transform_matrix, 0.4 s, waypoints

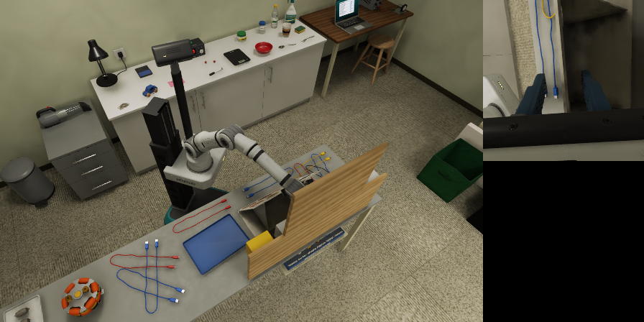R 624 -142 245, -18 53 -83, 67 -55 -49, 43. Base. Camera 675 -973 1481, -21 59 -78, 95 33 -1
matrix: 0.721 0.671 -0.175 0.624 0.644 -0.554 0.528 -0.142 0.257 -0.493 -0.831 0.245; gripper: 0.043
base: 0.000 0.000 0.000

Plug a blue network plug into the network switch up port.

matrix: 0.722 0.670 -0.171 0.624 0.641 -0.555 0.531 -0.141 0.261 -0.493 -0.830 0.243; gripper: 0.000
